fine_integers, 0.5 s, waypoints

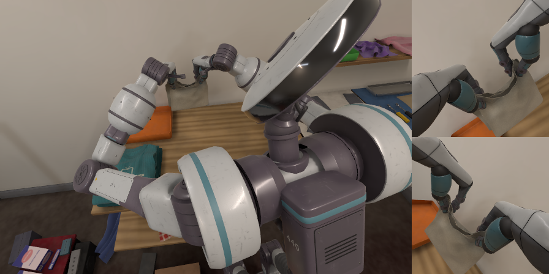R 790 -8 1114, 34 7 -94, 91 23 35, 0, tips 21 45 153, 31 63 155, 4 60 153. L 803 126 1113, 33 -10 -94, -89 30 -35, 0, tips 22 -46 155, 31 -64 155, 12 -66 157. Base. Camera -140 251 1660, 68 -19 -71, -33 -94 -6
78960,-839,111389,17738,22751,3946,0,2117,4529,15286,3054,6330,15514,449,6029,15308,80275,12567,111316,-16882,23533,-4180,0,2211,-4613,15472,3107,-6432,15531,1210,-6570,15660,0,0,0

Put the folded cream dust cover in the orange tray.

87558,16915,110188,17764,22363,4250,0,2618,8234,13562,2773,3513,14109,701,5132,14806,89658,30457,110089,-16765,23436,-4519,28,2638,-8991,13393,2791,-3731,14137,733,-4836,14719,-23,5,0
